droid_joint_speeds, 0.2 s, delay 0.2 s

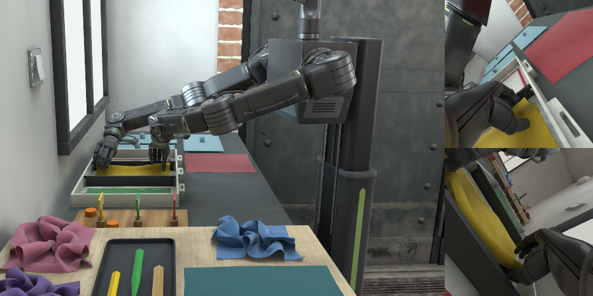R joints 56 27 -51 28 124 -69 -118, 647 -226 32, 35 35 -87, 5 92 39, 28, tips 13 19 104, 18 60 106, 3 59 105, -10 60 102, -23 62 92. L joints 68 -7 -95 61 90 -43 -31, 455 -214 33, 0 -2 -100, 4 100 -2, 20, tips 12 -23 105, 17 -55 105, 4 -56 105, -11 -56 102, -23 -58 92. Torso joints 732. Base. Camera 681 1340 501, -26 -93 -25, -97 26 3

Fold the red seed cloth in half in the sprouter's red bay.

[-0.05, 0.24, -0.01, 0.43, -0.06, 0.07, 0.26, 0.65, 0.000, 0.000, 0.000, 0.000, 0.000, 0.000, 0.000, 0.000, 0.000, 0.000, 0.000, 0.000, 0.000, 0.000, 0.000, 0.09, 0.02, 0.03, 0.12, -0.02, -0.06, 0.13, 0.74, 0.000, 0.000, 0.000, 0.000, 0.000, 0.000, 0.000, 0.000, 0.000, 0.000, 0.000, 0.000, 0.000, 0.000, 0.000, 0.000, 0.000, 0.000, 0.00]
